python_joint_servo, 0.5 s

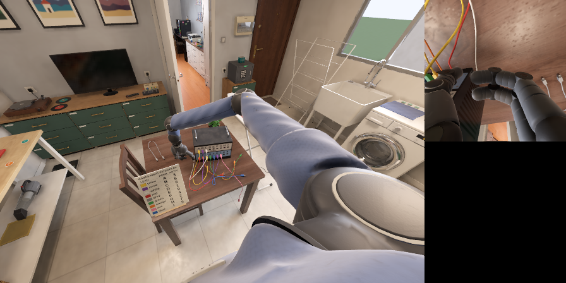R joints 78 31 -107 79 -65 -16 82, 862 -255 864, 13 -12 -98, 57 82 -2, 31, tips 0 -80 177, 15 -27 133, -15 -27 133. Torso joints 917. Base. Camera 129 -51 1737, 61 -39 -69, -54 -84 0
arm.servo_j([1.356, 0.548, -1.868, 1.371, -1.133, -0.285, 1.432])
arm.gripper.move(0.031)
arm.move_thumb(0.000, -0.080, 0.177)
arm.move_index(0.015, -0.027, 0.133)
arm.move_middle(-0.015, -0.027, 0.133)
torso.move(0.917)
base.move(0.000, 0.000, 0.000)

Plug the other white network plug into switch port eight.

arm.servo_j([1.299, 0.539, -1.874, 1.311, -1.068, -0.301, 1.382])
arm.move_thumb(0.000, -0.079, 0.177)
arm.move_index(0.015, -0.025, 0.122)
arm.move_middle(-0.015, -0.025, 0.122)
